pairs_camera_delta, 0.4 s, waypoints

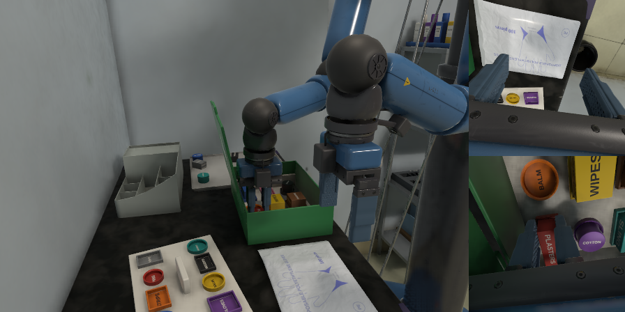R 56 125 774, 1 94 35, 99 -6 14, 23. L 166 90 510, 3 94 34, 15 33 -93, 94. Base. Camera 432, -5 -93 -35

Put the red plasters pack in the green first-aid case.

R: position x=+1 y=+6 z=+2 grip=+15 | L: position x=+0 y=+0 z=+0 | base forward=+0 left=+0 turn_left=+0.0
